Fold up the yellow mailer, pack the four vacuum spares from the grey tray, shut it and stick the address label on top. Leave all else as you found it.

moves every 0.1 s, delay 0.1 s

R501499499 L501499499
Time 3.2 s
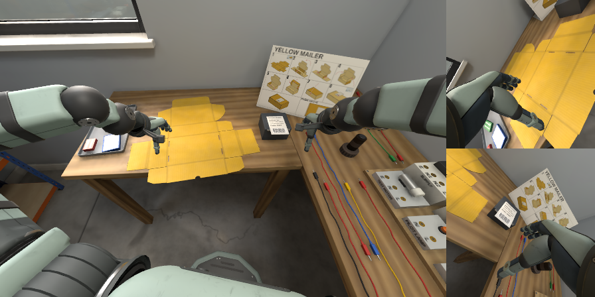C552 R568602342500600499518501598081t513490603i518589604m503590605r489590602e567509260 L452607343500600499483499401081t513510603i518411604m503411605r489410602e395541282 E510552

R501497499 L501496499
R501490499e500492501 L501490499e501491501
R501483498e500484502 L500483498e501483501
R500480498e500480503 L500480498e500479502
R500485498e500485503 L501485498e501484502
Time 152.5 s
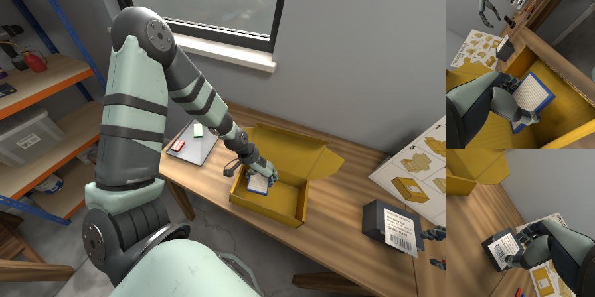C552 R625615265504598520521480596040t512513604i517566605m503565605r489566602e609573165 L533638319499600500404499529066t513500605i518422605m503421605r490422602e474532328 E537552

L497537501
L498528500
L499519499
L499510499
hold
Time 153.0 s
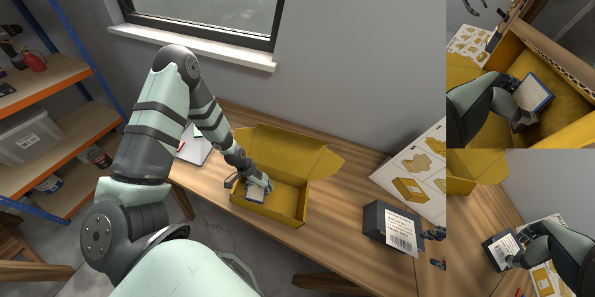C552 R625615265504598520521480596040t512513604i517566605m503565605r489566602e609573164 L533653319500600500404500529066t513500605i518422605m503421605r490422602e479543334 E537552

hold
L498499500
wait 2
L498499500
L497499501
hold
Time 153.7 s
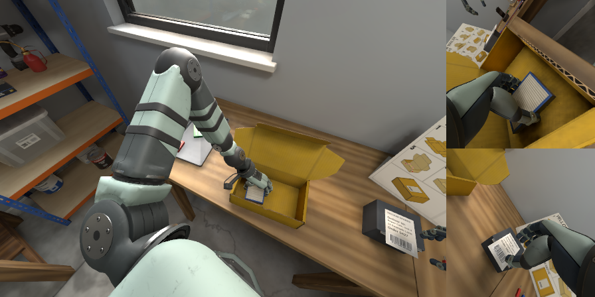C552 R625615265504598520521480596040t512513604i517566605m503565605r489566602e609573164 L533654319500600500404500529066t513500605i518422605m503421605r490422602e479543334 E537552

hold
hold
Lt500493501i500503501m500502500r500502500
Lt500499500i500501500m500501500r500501500
Lt500501500i500499500m500499500r500499500
hold
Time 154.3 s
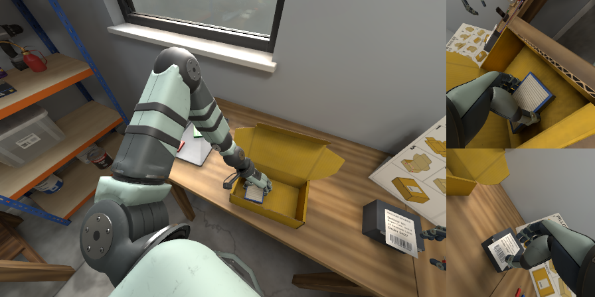C552 R625615265504598519521480596040t512513604i517566605m503565605r489566602e609573164 L532653319500600500404500529067t513501604i518422606m503421605r490422602e479543334 E537552

Lt500501500i500499500m500498500r500498500
Li500498500m500498500r500498500
Lt500504500i500496500m500496500r500496500
Lt500503500m500496500r500496500
Lr500496500
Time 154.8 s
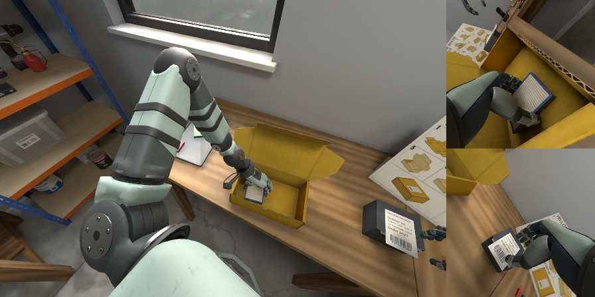C552 R625615265504598520521480596040t512513604i517566605m503565605r489566602e609573164 L532653319500600500404500529072t513503604i518419605m503419605r490419602e479543334 E537552

hold
L499487499i499499500
L498461499
L495440501
L490435503500499500500
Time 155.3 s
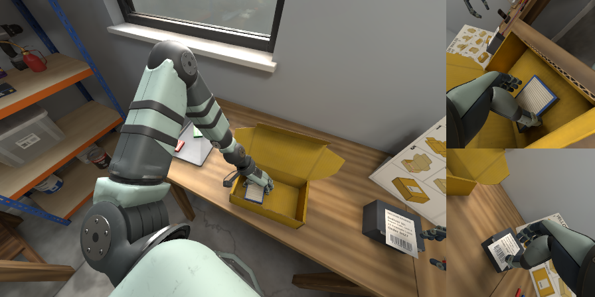C552 R625615265504598519521480596040t512513604i517566605m503565605r489566602e609573164 L532646319500600500404500529077t513506604i518416605m503416605r490415602e476537331 E537552

L477447510500497500500t500496500i500503500m500503500r500504500
L458472522500494500500t500494500i500505500m500505500r500506500
L444491531500492500500r500506500
L438498535500492500500t500495500i500504500m500505500r500506500
L440500536500492500500t500496500i500504500m500505500
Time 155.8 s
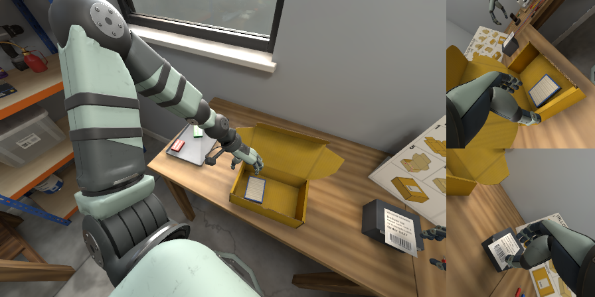C552 R625615265504598520521480596040t512513604i517566605m503565605r489566602e609573165 L517625328500600501402500522068t513500604i517420606m503420605r490420602e453522320 E537552

L445502540500492501500i500501500m500501500
L453506546500492501500t500492500i500503500m500501500e475514502
L463510554500492501500t500499500i500501500m500501500e484520511
L470514559500493501500t500497500
L473515561501493500500t500503500i500501500
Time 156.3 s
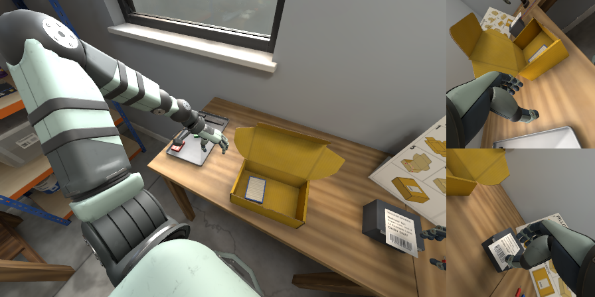C552 R625615265504598520521480596040t512513604i517566605m503565605r489566602e609573165 L491627351500600500400500507058t513494604i517424606m503423605r490424602e436527320 E537552

L473515561501493500500
L472514560501493500500
L473513559500493500500
L474513560500493500500
L478511549501494500500
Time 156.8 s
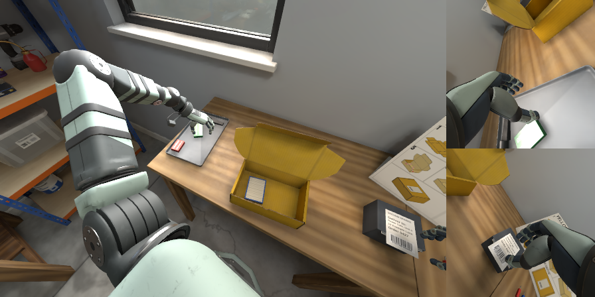C552 R625615265504598520521480596040t512513604i517566605m503565605r489566602e609573164 L476636386500600499400500493059t513496604i517425605m503424605r490424602e436550333 E537552

L487506526
hold
hold
hold
hold
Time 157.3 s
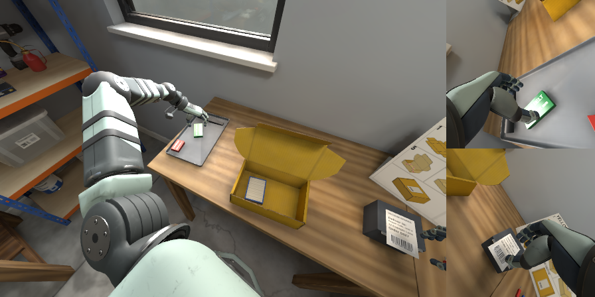C552 R625615265504598519521480596040t512513604i517566605m503565605r489566602e609573164 L472639396501600500401501489059t513496604i517425606m503424605r490424602e436555335 E537552

hold
L501500499
hold
hold
hold
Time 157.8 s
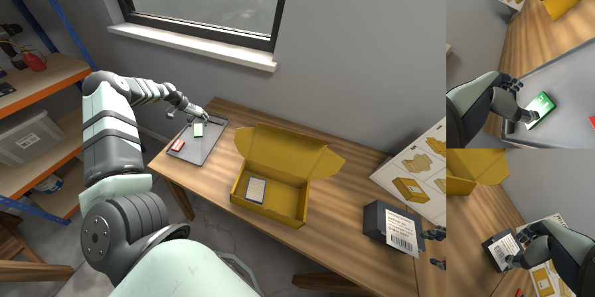C552 R625615265504598519521480596040t512513604i517566605m503565605r489566602e609573164 L472639396500600500401500489059t513496604i517425606m503424605r490424602e436555335 E537552

L497514497
L495528496500499500500
L495529496
L497521498
L499515499
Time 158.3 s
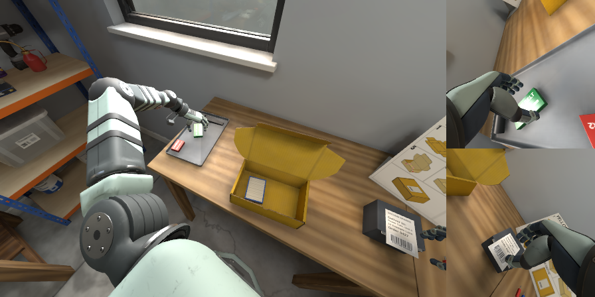C552 R625615265504598519521480596040t512513604i517566605m503565605r489566602e609573164 L471648395500600500401500489059t513496604i517425606m503424605r490424602e436560337 E537552

L500512498
L500507498
hold
hold
Lt500498500i500501500m500502500r500502500
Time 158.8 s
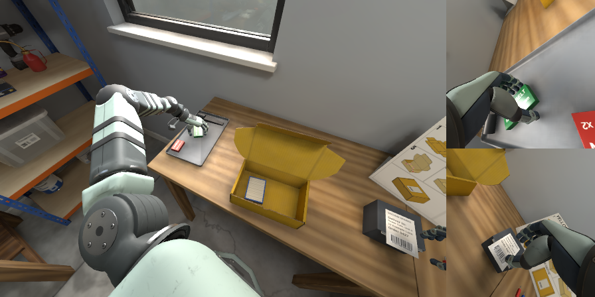C552 R625615265504598519521480596040t512513604i517566605m503565605r489566602e609573164 L471653395500600500401500488059t513496604i517425606m503424605r490424602e437565338 E537552

L500499499t500495500i500504500m500505500r500506500
Lt500491500i500508500m500508500r500509500
Lt500489500i500510500m500510500r500511500
Lt500499500i501500500m500501500r500504500
Lt500494500i500502500m500502500r500504500
Lt500490498i500504499m500502499r500501500
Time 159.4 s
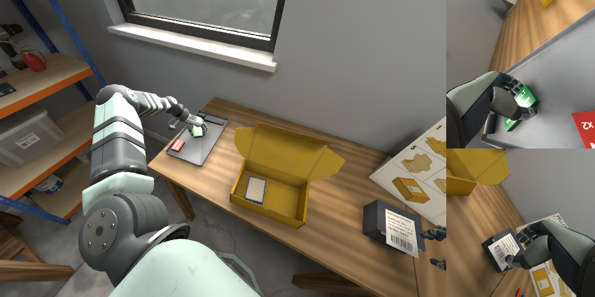C552 R625615265504598519521480596040t512513604i517566605m503565605r489566602e609573164 L471653395500600500401500488045t513489605i518432606m503432606r490434602e437565338 E537552

Lt500487498i500507499m500504499
Lr500502500
Lt500487498i500508499m500505499
hold
Lr500503500
hold
L499496499
L500478499
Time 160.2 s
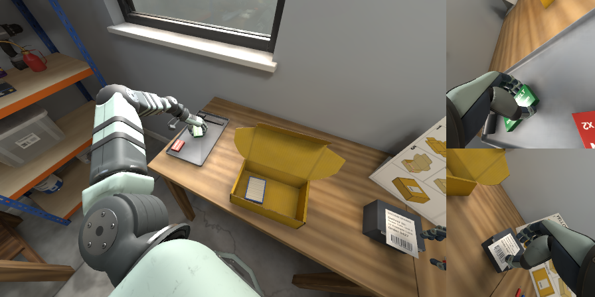C552 R625615265504598519521480596040t512513604i517566605m503565605r489566602e609573164 L471653395500600500401500488040t513486604i518434605m503434605r489434602e437564338 E537552

L502460496
L509456482500502500500
L515465464500504500500e493456482
L521475451500505501500e494458480
L525483445500505500500e498462480
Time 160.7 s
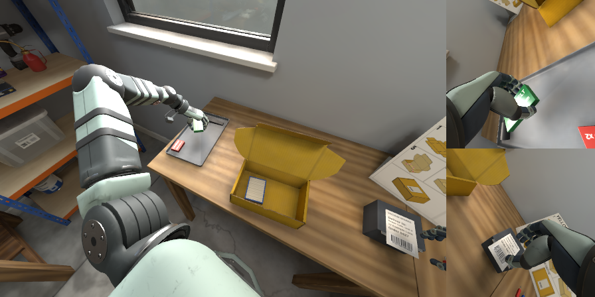C552 R625615265504598519521480596040t512513604i517566605m503565605r489566602e609573164 L474638388501600500400501491040t513486604i518434605m503434605r489435602e434549332 E537552

L527486442500506500500e502467481
L527487442499506500500
L526488441499507500500
L527488442500507500500
L530488443500506500500
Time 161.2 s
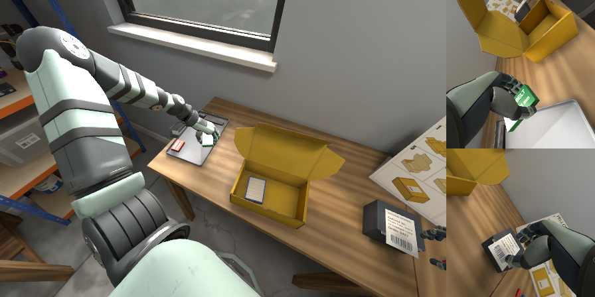C552 R625615265504598519521480596040t512513604i517566605m503565605r489566602e609573164 L489629355500600501400500503040t513486604i518434605m503434605r489435602e436528320 E537552

L534490446499506500500
L541493453499506499500
L549497459499505499500
L553499464499505500500
L555499465499505500500
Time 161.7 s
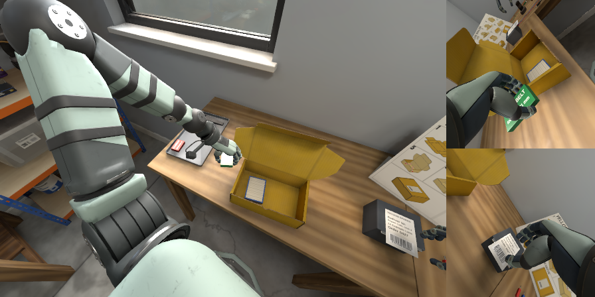C552 R625615265504598519521480596040t512513604i517566605m503565605r489566602e609573165 L508626332500600501401500512040t513486604i518434605m503434605r489435602e445522318 E537552

L555498465500505499500
L554498464500505499500
L554498465500505499500
L553501466499505499500
L545511471499504499500
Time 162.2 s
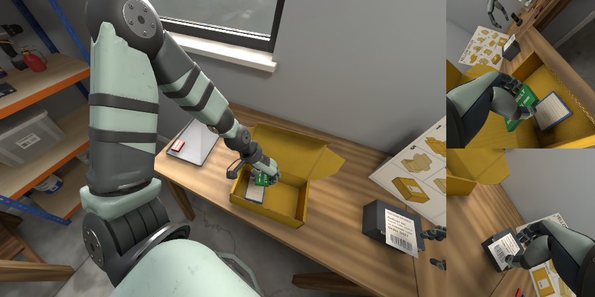C552 R625615265504598519521480596040t512513604i517566605m503565605r489566602e609573164 L536625314499600501402499521040t513486604i518434605m503434605r489435602e472520318 E537552

L534523478500503499500
L517535489
L505543497
L498544501
R498499500 L497539501
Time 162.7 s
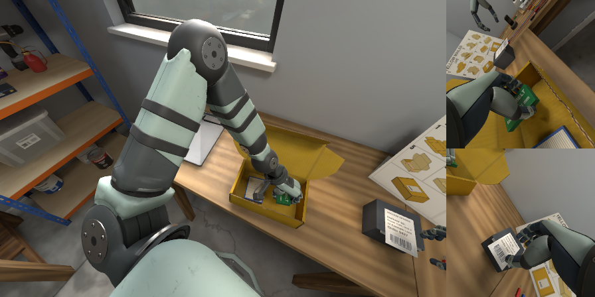C552 R624615265504598520521480596040t512513604i517566605m503565605r489566602e608573165 L551639305500600500403500526040t513486604i518434605m503434605r489435602e493531320 E537552

L498529500
L499520500t499487498i500506500m501504500r501503499
L499509500e502511505
Le498505504
hold
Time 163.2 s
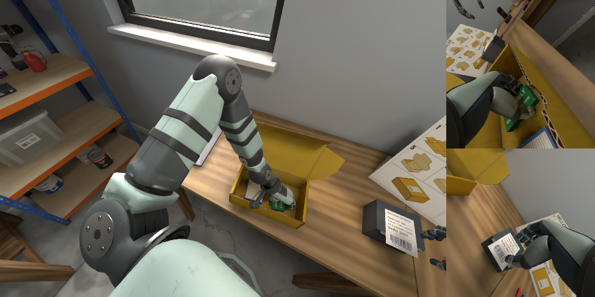C552 R625615265504598520521480596040t512513604i517566605m503565605r489566602e608573164 L551653305500600500403500526040t513486604i518434605m504434605r490435602e498543326 E537552

L498500500
Lt499490499i500505500m500503500r500502500
Lt500497500i500502500m500501500r500501500
Lt500501500i500499500m500499500r500499500
hold
Li500499500m500499500r500499500
Lt500501500i500499500m500499500r500499500
Lt500503500i500497500m500497500r500497500
Lt500504500i500496500m500496500r500496500
Li500497500
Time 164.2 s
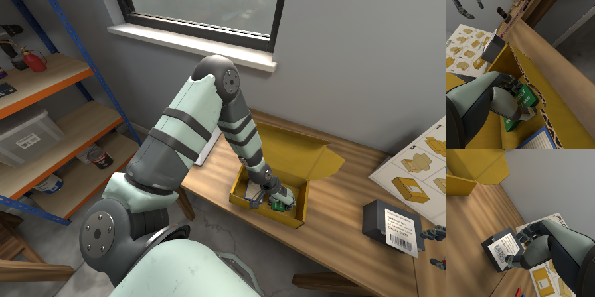C552 R625615265504598519521480596040t512513604i517566605m503565605r489566602e609573164 L551654305500600500403500526045t513489604i518431606m504432606r490432602e498543326 E537552

Li500499500
L499495499r500498500
L499472499r500499500
L499448500
L495437500500499500500
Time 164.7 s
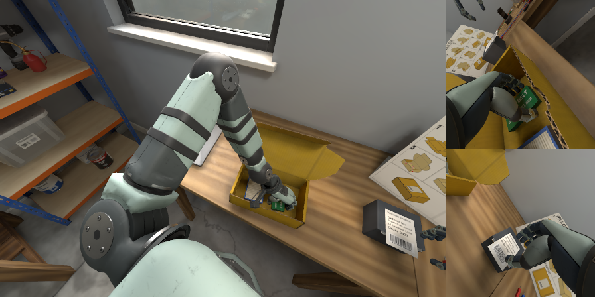C552 R625615265504598519521480596040t512513604i517566605m503565605r489566602e608573164 L551646305500600500403500526051t513492604i518429606m504429606r490429602e493534322 E537552

L488440503500497500500t500502500i500498500m500498500r500498500
L471461515500491500500t500505500i500495500m500495500r500495500
L453483527499485501500t500509500i500492500m500492500r500491500
L445495533496482506500t500511500i500490500m500490500r500490500
L444498534493481510500
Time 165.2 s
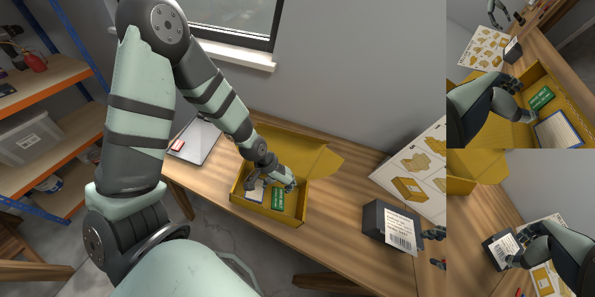C552 R625615265504598520521480596040t512513604i517566605m503565605r489566602e609573165 L537625313499600499401499510063t513498605i518423606m504423606r490422602e471519318 E537552

L443499533492481510500r500496500
L443499532493481508500
L442499533495481505500
L442499533497480502500
L442502534500480500500
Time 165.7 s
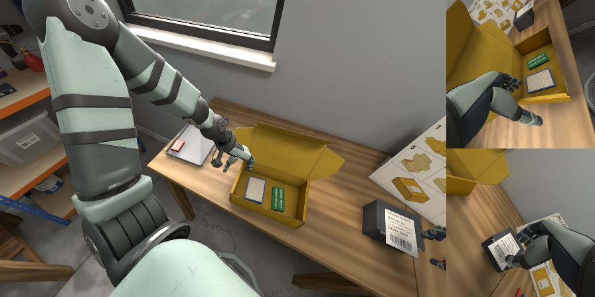C552 R625615265504598520521480596040t512513604i517566605m503565605r489566602e609573165 L508625330489598484404485476075t513505604i518417606m504417606r490417602e447518315 E537552

L443506535503479498500e472501490
L446510536508477497500e493497493
L449512537512476497500e507497500
L450514537512476499500e514502510
L449515538510475499500e519508518
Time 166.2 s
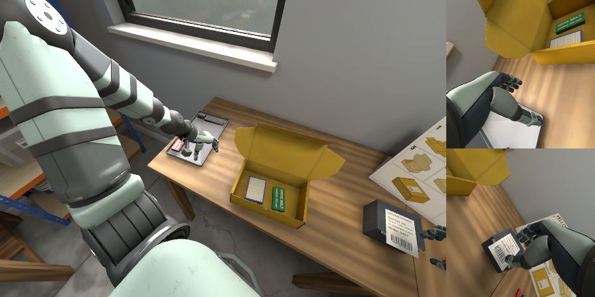C552 R625615265504598520521480596040t512513604i517566605m503565605r489566602e609573165 L481629349499600493422495438075t513505604i518417606m504417606r490417602e443519314 E537552

L449515538506475500500e519513522
L450514538502475500500e507516520
L450514539501475500500
L453513536500477500500
L471508522500485500500
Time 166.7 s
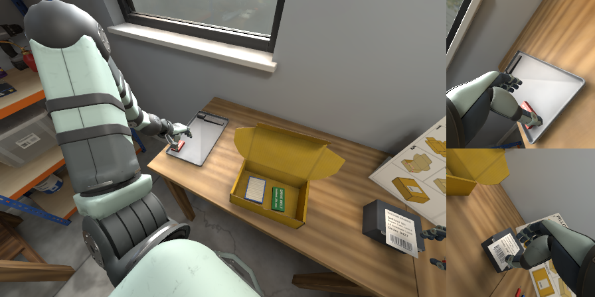C552 R625615265504598519521480596040t512513604i517566605m503565605r489566602e609573164 L457637368500600500453500412075t513505604i518417606m504417606r490417602e445525321 E537552

L489503507
hold
hold
hold
hold
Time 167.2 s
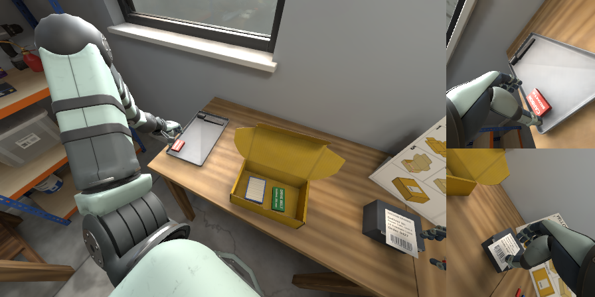C552 R625615265504598519521480596040t512513604i517566605m503565605r489566602e609573164 L450639374500600500466500406075t513505604i518417606m504417606r490417602e444528324 E537552

L502515502
L504528504
L502529504
L500521502
L500516499
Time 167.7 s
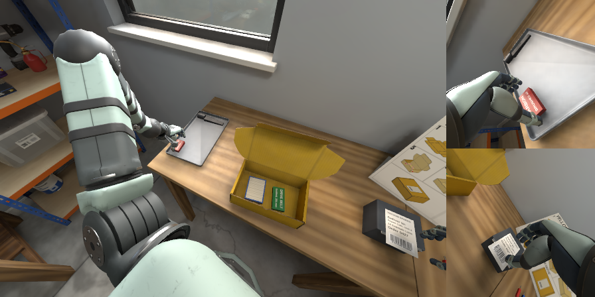C552 R625615265504598519521480596040t512513604i517566605m503565605r489566602e609573164 L451648375500600500465500406075t513505604i518417606m504417606r490417602e443535328 E537552

L500513498
L499507499
L499502499
hold
Lt500498500m500501500r500502500
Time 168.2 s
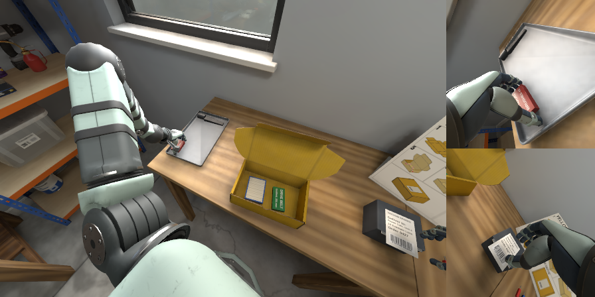C552 R625615265504598519521480596040t512513604i517566605m503565605r489566602e609573164 L451653375500600500465500406075t513505604i518417606m504417606r490417602e441540331 E537552

Lt500495500i500504500m500504500r500505500
Lt500491500i500508500m500508500r500509500
Lt500489500i500510500m500510500r500511500
Lt500497500i500506500m500506500r500504500
Lt500496500i499500500m500500499r500503500
Lt500490500i499501500m500500499r500501500
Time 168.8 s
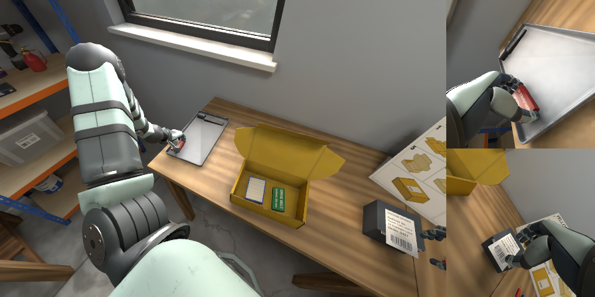C552 R625615265504598519521480596040t512513604i517566605m503565605r489566602e609573164 L451653375500600500465500406059t513497604i518425606m504425606r490426602e441540331 E537552

Lt500485500i500503500
Lt500487500i500505500m500502500r500502500
Lt499487499i500508500m500506500
hold
hold
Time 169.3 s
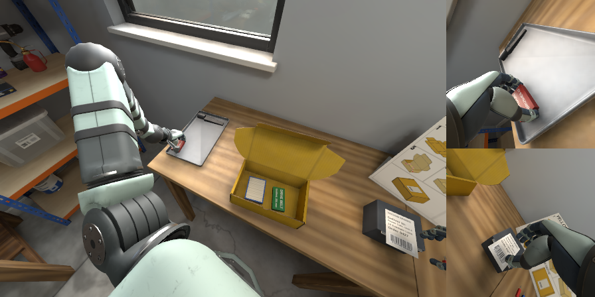C552 R625615265504598519521480596040t512513604i517566605m503565605r489566602e609573164 L451653375500600500465500406057t513494605i517425605m503425605r489425602e441540331 E537552

hold
L500479499m500504500
L503459497501502500500
L515455487501508500500
L528464474500514500500
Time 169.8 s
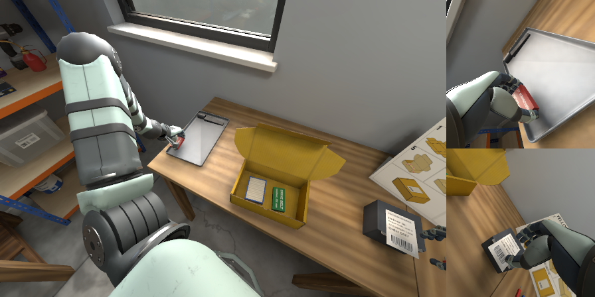C552 R625615265504598519521480596040t512513604i517566605m503565605r489566602e609573164 L452645375500600500464500407057t513495604i517425605m503425605r489425602e444533327 E537552

L539475465500520500500
L544483461499523500500e512481485
L547487460497524500500e514484486
L548487460495524500500
L548487460491524501500
